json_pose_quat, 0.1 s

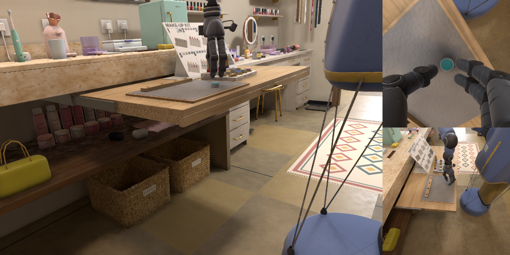R 521 94 884, -1 3 -100, -58 81 3, 29, tips 0 -26 177, 15 25 178, -15 26 179. Base. Camera 164 985 987, 44 -84 -31, -89 -44 -7
{"arm": {"position": [0.521, 0.094, 0.884], "rotation": [0.003, 0.305, -0.952, -0.014], "gripper": 0.029, "thumb": [0.000, -0.026, 0.177], "index": [0.015, 0.025, 0.178], "middle": [-0.015, 0.026, 0.179]}, "base": [0.000, 0.000, 0.000]}

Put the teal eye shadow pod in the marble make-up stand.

{"arm": {"position": [0.521, 0.094, 0.880], "rotation": [0.003, 0.305, -0.952, -0.015], "gripper": 0.030, "thumb": [0.000, -0.027, 0.177], "index": [0.015, 0.026, 0.178], "middle": [-0.015, 0.027, 0.178]}, "base": [0.000, 0.000, -0.001]}
